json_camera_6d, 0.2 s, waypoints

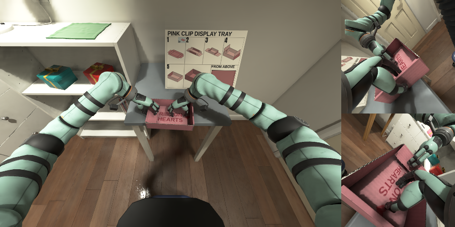R 40 6 563, 7 61 79, -100 -1 10, 50, tips 13 7 104, 17 70 105, 4 71 105. L -98 -2 544, 11 61 79, -99 5 11, 29, tips 13 -21 103, 18 -62 105, 4 -64 105. Base. Head 0 39. Camera 1267, 0 -61 -79
{"right": {"position": [0.040, 0.006, 0.563], "rotation": [-0.068, 0.792, -0.606, -0.995, -0.011, 0.097], "gripper": 0.050, "thumb": [0.013, 0.007, 0.104], "index": [0.017, 0.070, 0.105], "middle": [0.004, 0.071, 0.105]}, "left": {"position": [-0.098, -0.002, 0.544], "rotation": [-0.027, 0.795, -0.607, -0.993, 0.047, 0.106], "gripper": 0.029, "thumb": [0.013, -0.021, 0.103], "index": [0.018, -0.062, 0.105], "middle": [0.004, -0.064, 0.105]}, "base": [0.000, 0.000, 0.000], "head": [0.001, 0.681]}

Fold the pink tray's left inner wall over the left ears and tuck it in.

{"right": {"position": [0.041, 0.009, 0.568], "rotation": [-0.066, 0.791, -0.608, -0.994, 0.000, 0.109], "gripper": 0.051, "thumb": [0.013, 0.008, 0.104], "index": [0.018, 0.065, 0.105], "middle": [0.004, 0.075, 0.106]}, "left": {"position": [-0.102, 0.002, 0.553], "rotation": [-0.026, 0.794, -0.608, -0.985, -0.123, -0.118], "gripper": 0.021, "thumb": [0.013, -0.025, 0.104], "index": [0.018, -0.058, 0.105], "middle": [0.004, -0.059, 0.105]}, "base": [0.000, 0.000, 0.000], "head": [0.001, 0.681]}
